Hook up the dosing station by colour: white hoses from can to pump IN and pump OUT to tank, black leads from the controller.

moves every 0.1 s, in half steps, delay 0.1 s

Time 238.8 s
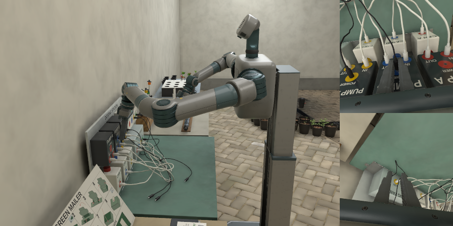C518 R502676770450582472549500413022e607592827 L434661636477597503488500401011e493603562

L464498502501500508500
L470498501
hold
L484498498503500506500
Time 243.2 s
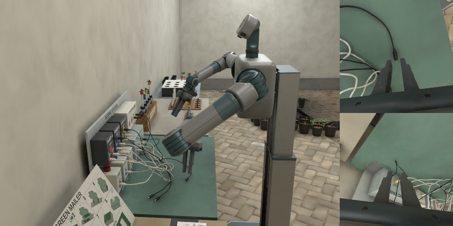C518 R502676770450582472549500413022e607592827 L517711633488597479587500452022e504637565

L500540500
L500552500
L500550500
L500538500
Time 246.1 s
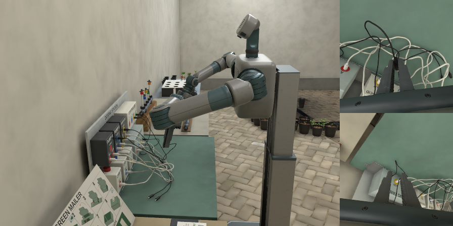C518 R502676770450582472549500413022e607592827 L488685668475597494552508415011e489614589

L424428595508540503500e487450548
L426428594508540503500e489452549
L426428594508540503500e491452551
L426428594508542503500
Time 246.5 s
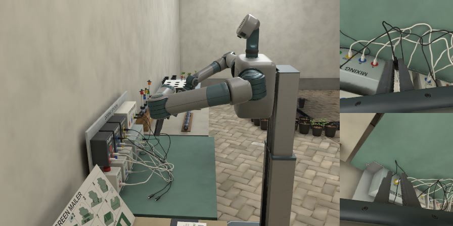C518 R502676770450582472549500413022e607592827 L475674685474596504531513406011e487605597

L426428594508542501500
L428428594508542501500
L427436592510540501500
L429448586508536501500
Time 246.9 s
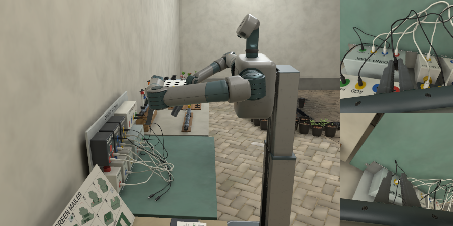C518 R502676770450582472549500413022e607592827 L462662701476596514507516402011e486598606

L437484565506528501500
L448520544504518502500
L462546520
L473552507
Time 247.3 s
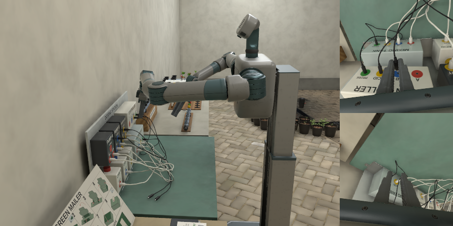C518 R502676770450582472549500413022e607592827 L451658713480595521490520402011e487596616

L486536500
Le503508506
L500506498
hold
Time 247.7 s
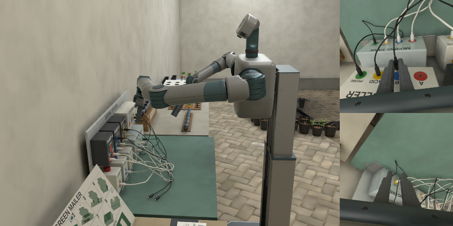C518 R502676770450582472549500413022e607592827 L447665715479595523489521403011e487600618

R502498498
hold
hold
L502496496
L494494497
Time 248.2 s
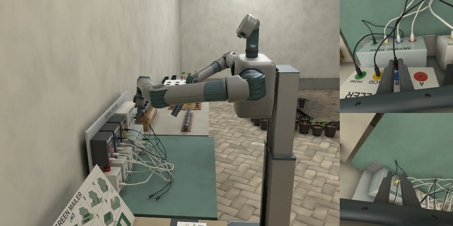C518 R502676770450582472549500413022e606592827 L447665715479595522489520403011e487600618

L486492498
L482492500
L484494500
L488496499
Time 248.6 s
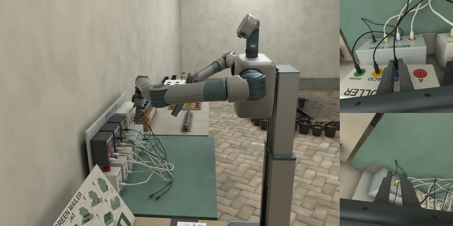C518 R502676770450582472549500413022e606592827 L444664715479595522489520403011e488600619

L488498499502500502500
L480498500502500504500
L472498501501500506500
L466498502501498508500
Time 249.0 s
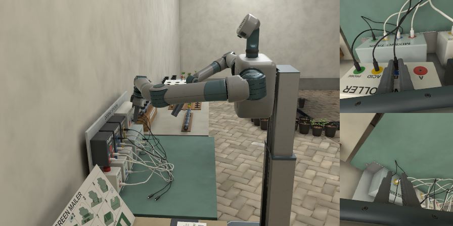C518 R502676770449582472549500413022e606592827 L443664715479595523488521403011e488600620

L462498502
L466498502
L470498499
L482498500502500504500
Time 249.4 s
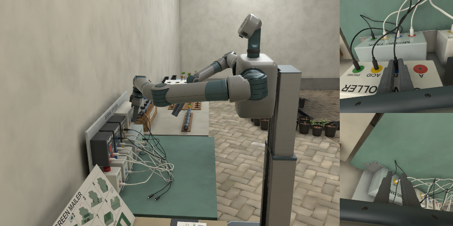C518 R503675769449581472549500413022e606592827 L442664715479595522488520403011e488600622

L494498499502500502500
L500498498
L504498498
hold
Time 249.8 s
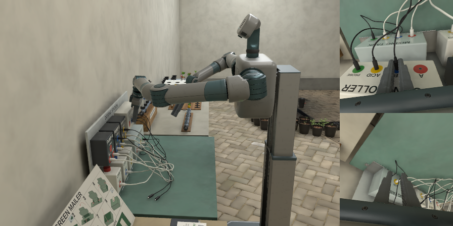C518 R501676770450582472549500413022e606592827 L442664715480595522488520403011e488600622

hold
hold
hold
hold
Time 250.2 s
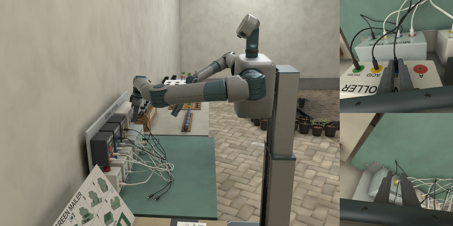C518 R502676770450582472549500413022e606592827 L442664715479595523488521403011e488600620

hold
L502498498500500500511
hold
hold
hold
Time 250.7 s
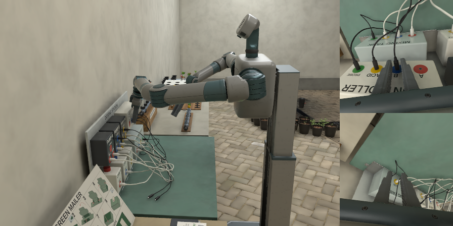C518 R502676770450582472549500413022e606592827 L442664715479595523488521403022e488600620

L502486484
L500466460e492478465
L500450430500498500500e487470437
L510444402500492500500e486464409
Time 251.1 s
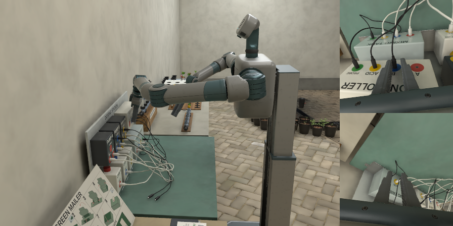C518 R502676770450582472549500413022e607592827 L441662712479595523488521403022e487599618

L526454383498484498500e490472392
L541470373496476498500
L554486369494472499500
L563496371492468499500
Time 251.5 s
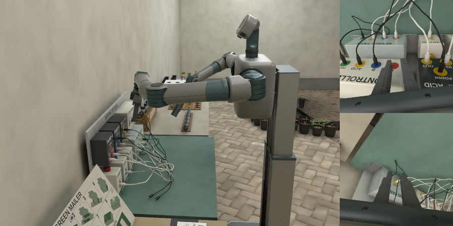C518 R502676770450582472549500413022e607592827 L445655693477595520498520402022e485594600

L567502370492466499500
L567506370492466499500
L566512368492466497500e518498404
L564518368494464497500
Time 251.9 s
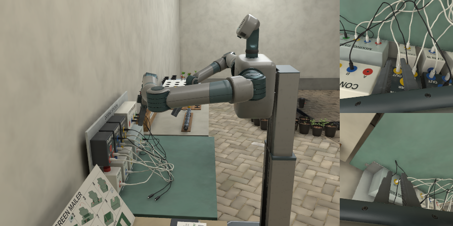C518 R502676770450582472549500413022e607592827 L455655672473596511516516403022e487594582

L560524369494464497500
L556532369492464497500
L552542370492464497500
L548550370491464495500
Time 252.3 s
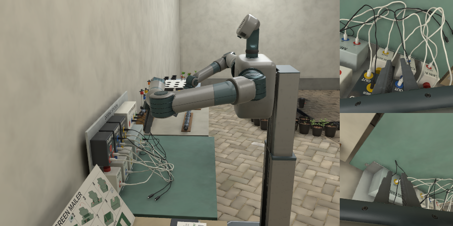C518 R502676770450582472549500413022e607592827 L465659650473596502536512408022e491595566

L545558373493466495500e541530415
L539562375493466495500e544528419
L537570379494466497500e546528421
L532576382494466497500
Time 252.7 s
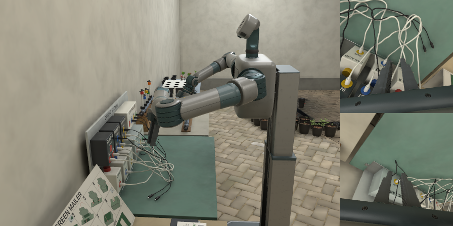C518 R502676770450582472549500413022e607592827 L472669629476597493554508416022e498599551

L530580384494468497500
L526582385495468494500
L526582387495468494500
L526584387495468494500
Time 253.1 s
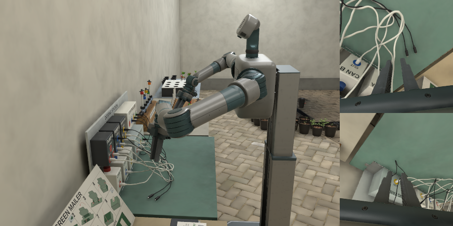C518 R502676770450582472549500413022e607592827 L476683610480597486569504428022e506605539

L523590395496472496500e553530448
L518598406496474496500
L510602428498480498500
L503598457
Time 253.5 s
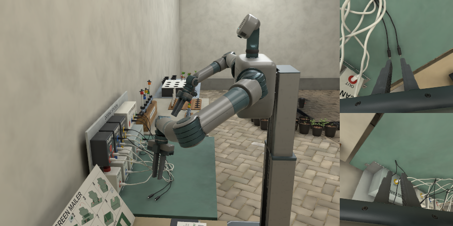C518 R502676770450582472549500413022e607592827 L479698594486597481580500440022e516611529

L500578482
L500544496
L500518500
hold
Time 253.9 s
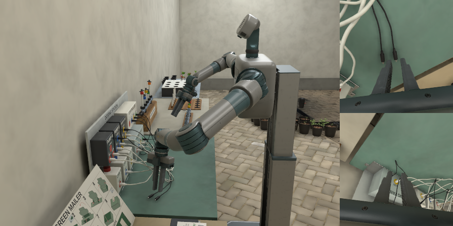C518 R502676770450582472549500413022e606592827 L479711590487597480582500443022e519617528

hold
hold
L502520500
L500540500498500500500e494518515
L502552500e492524519
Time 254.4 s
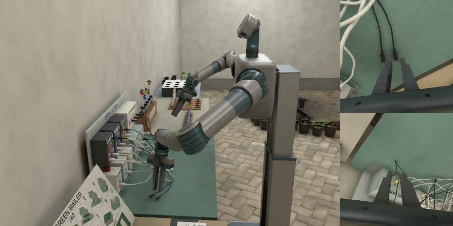C518 R502676770450582472549500413022e606592827 L479711590486597480582500443022e519618529

L502550500e494522517
L502538502
L502526500
L502514498
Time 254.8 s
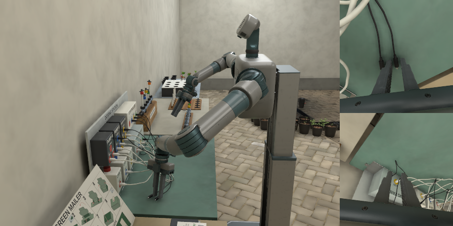C518 R502676770450582472549500413022e606592827 L479720590487597479582499443022e518622531

hold
hold
L502500500
L502500500500500500478
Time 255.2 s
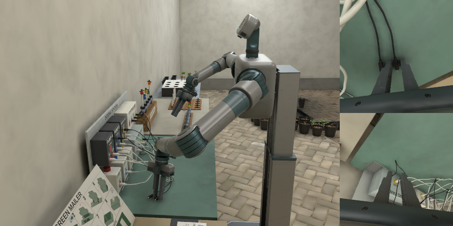C518 R502676770450582472549500413022e607592827 L479722590486597479582500443022e518623532

hold
hold
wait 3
L507468507
L518436516
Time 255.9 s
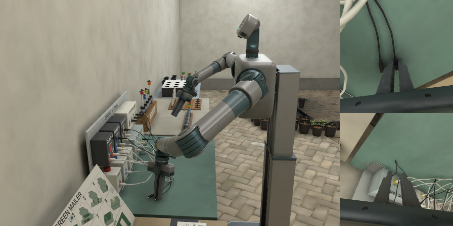C518 R502676770450582472549500413022e606592827 L479722590486597479582499443011e518623532

L543416530500506502500
L575420540500512500500e495476492
L604444547500520500500e496492500
L620468551500524500500e493510513
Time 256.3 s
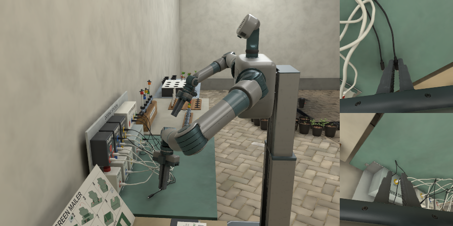C518 R502676770450582472549500413022e607592827 L487709596485597480580500440011e518619530

L627482559500526498500
L620484570500526498500
L590472587500526498500
L552458605500526498500e436522597
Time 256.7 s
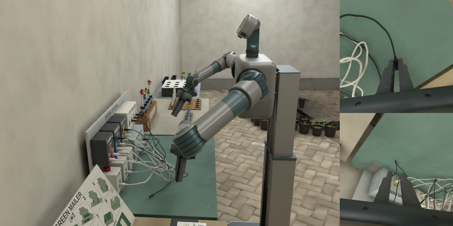C518 R502676770450582472549500413022e606592827 L507706606482597483570500428011e516622534

L502446612500522500500e425500607
L464440613500516500500e425480607
L439438607502512500500e434468598
L427436604502510500500e440460595
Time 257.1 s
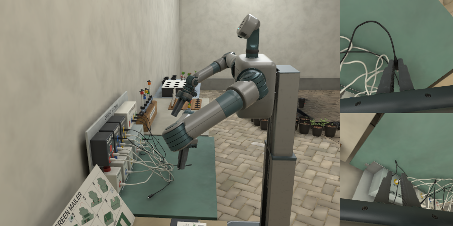C518 R502676770450582472549500413022e606592827 L507697625480597485561500421011e505624550

L423436603502512500500e446456592
L420434601502514500500
L421434603502518500500
L420434601502520502500
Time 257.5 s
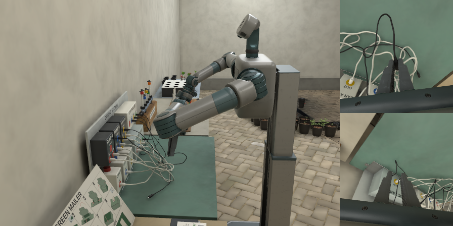C518 R502676770450582472549500413022e606592827 L494687642480597486555499416011e495617566

L421434603500524502500
L421436603500528502500
L421436603500532502500e473442585
L419434603502536502500
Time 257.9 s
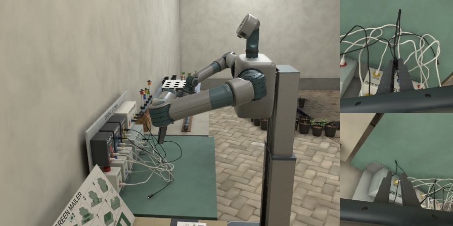C518 R502676770450582472549500413022e606592827 L481676660479597489543499410011e489610581

L418434601502540502500
L419434603502542500500
L421436603502544500500
L421436603502546502500
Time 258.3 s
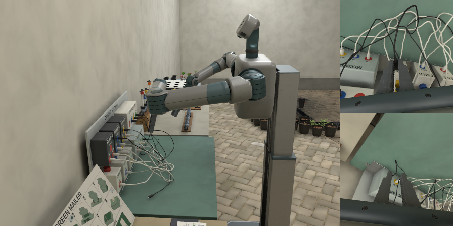C518 R502676770450582472549500413022e607592827 L467665678477597494521499402011e486600594

L420440601502546502500
L422450595502544502500
L431484574502534502500
L443518550500522502500
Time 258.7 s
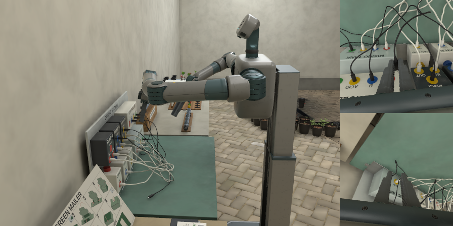C518 R502676770450582472549500413022e607592827 L453656695477597501495500400011e486593609

L456546525e506520542
L469554509
L482540500
L494522499
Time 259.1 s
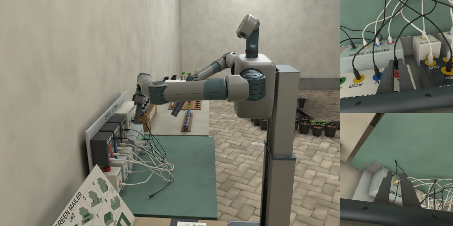C518 R502676770450582472549500413022e606592827 L445663700477597502488500401011e487595616

hold
hold
hold
L494496499
L488494499
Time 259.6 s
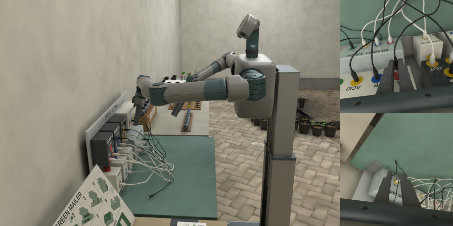C518 R502676770450582472549500413022e607592827 L445665700476597502488500401011e487597617

L484494500
L486496500
L488496499
L488498499
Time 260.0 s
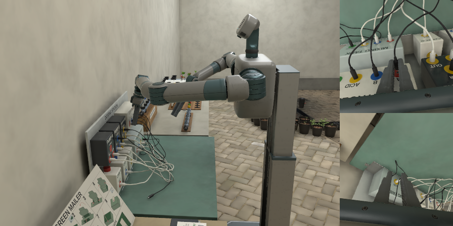C518 R502676770450582472549500413022e607592827 L442665700477597502488500401011e487597618

L482500500502500504500
L472498501503500506500
L466498502
L466498502501500506500
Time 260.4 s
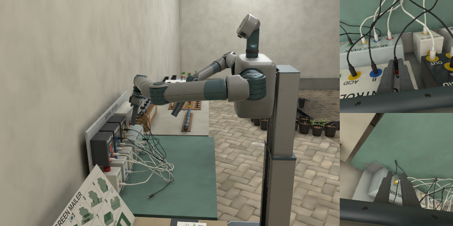C518 R502676770450582472549500413022e606592827 L440664701476597503488500401011e487597619

L468498501501500508500
L470498501
L484498500502500504500
L496498498502500502500
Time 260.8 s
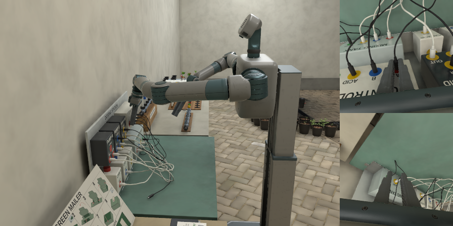C518 R503675769449581472549500413022e606593827 L440664701477597502488499401011e488597621

L502498498
L506498497
hold
hold
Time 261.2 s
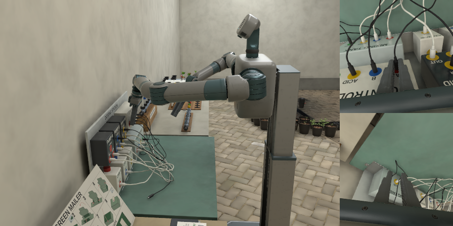C518 R501676770450582472549500413022e606592827 L440664701477597503488500401011e487597620

L504498498
hold
hold
L504498498500500500511
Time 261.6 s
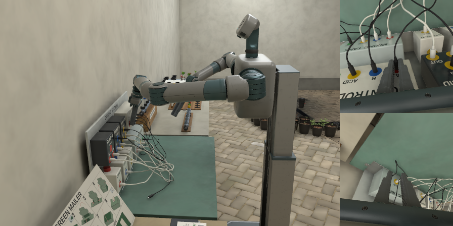C518 R502676770450582472549500413022e606592827 L440664701476597503488500401011e487597619

hold
hold
L504498498
L506494495
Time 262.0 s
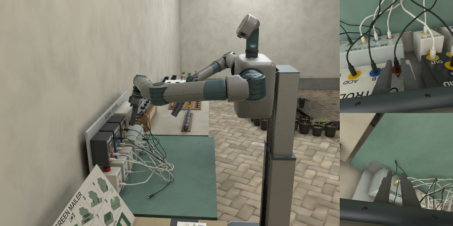C518 R502676770450582472549500413022e607592827 L440664701476597503488500401022e487597619

L516472484500496500500
L529448467500488500500e493468471
L539436433500474500500
L546438403500460500500
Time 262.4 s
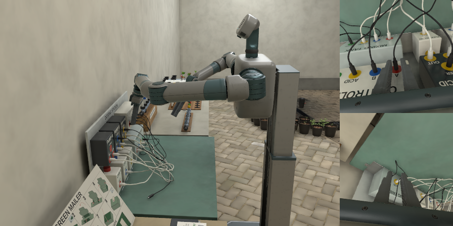C518 R502676770450582472549500413022e607592827 L442661699476597502491500400022e487595616

L545448378500448498500
L542454365500442498500
L541462361500440498500e501482397
L541470359500442498500
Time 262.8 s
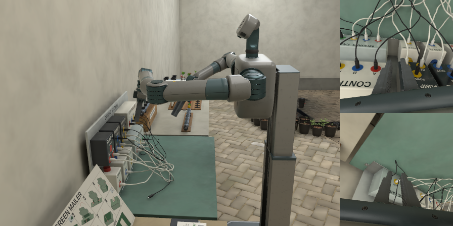C518 R502676770450582472549500413022e607592827 L449652682476597496516500401022e485591601

L543482359500444498500
L543498357498448498500
L543516359498454498500
L541534361498460498500e527522393
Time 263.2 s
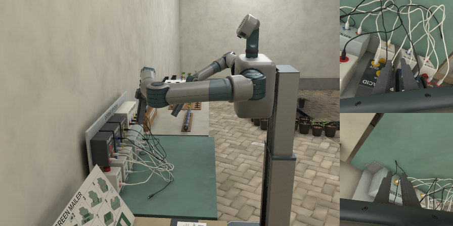C518 R502676770450582472549500413022e607592827 L455648659478597489547501412022e487589582

L540550367500468498500
L539562373500474500500
L537574379500478500500
L536580386498482500500
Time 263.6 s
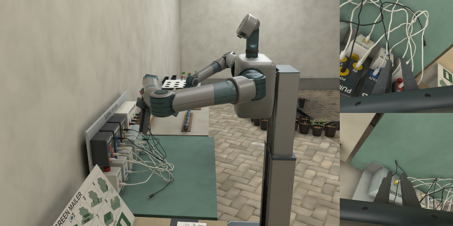C518 R502676770450582472549500413022e607592827 L462656636481597485564501423022e492594563

L534588390498486498500
L533592394500490498500e553544416
L531594396500492500500e558542417
L531594398500492500500e560538421
